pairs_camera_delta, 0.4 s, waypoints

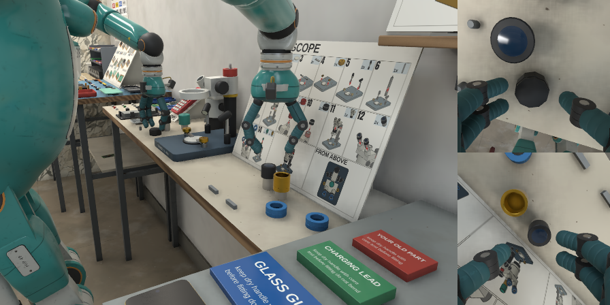R 87 -15 724, 0 95 30, -99 -5 16, 44, tips 0 -32 145, 12 30 146, -12 30 146. L -228 -88 1139, -1 95 31, 72 22 -66, 49, tips 0 34 145, 12 -33 147, -12 -33 147. Base. Camera 305, 0 -95 -31

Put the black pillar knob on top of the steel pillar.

R: position x=+0 y=+0 z=+0 grip=+1 thumb thumb_x=+0 thumb_y=+1 thumb_z=+0 index index_x=+0 index_y=+0 index_z=+0 middle middle_x=+0 middle_y=+0 middle_z=+0 | L: position x=+0 y=+15 z=+6 rotation rx=+0.1 ry=+0.1 rz=-0.2 grip=+1 thumb thumb_x=+0 thumb_y=+0 thumb_z=+0 index index_x=+0 index_y=+0 index_z=+0 middle middle_x=+0 middle_y=+0 middle_z=+0
